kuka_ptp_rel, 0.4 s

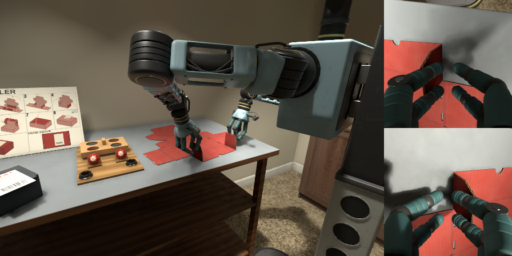R joints 39 44 -54 118 -113 84 152, 401 -89 53, 2 34 -94, 5 94 34, 10, tips 19 -14 131, 19 13 131, -19 13 131, -19 -14 131. L joints 103 59 -125 113 -77 51 130, 416 182 54, -2 -34 -94, 6 94 -34, 11, tips 19 14 131, 19 -13 131, -19 -13 131, -19 13 131. Torso joints 661. Base. Camera -147 684 385, 71 -64 -30, -66 -75 2

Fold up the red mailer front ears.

R: PTP_REL {A1 6.19, A2 -12.50, A3 -7.50, A4 -6.78, A5 -6.83, A6 9.02, A7 7.01}
R: GRIP(12.1)
R: SET_middle({middle_x 0.0, middle_y 1.1, middle_z 0.2})
L: PTP_REL {A1 0.48, A2 -13.50, A3 -0.19, A4 -0.34, A5 -6.92, A6 2.63, A7 16.73}
L: GRIP(12.0)
L: SET_middle({middle_x 0.0, middle_y -1.0, middle_z 0.5})
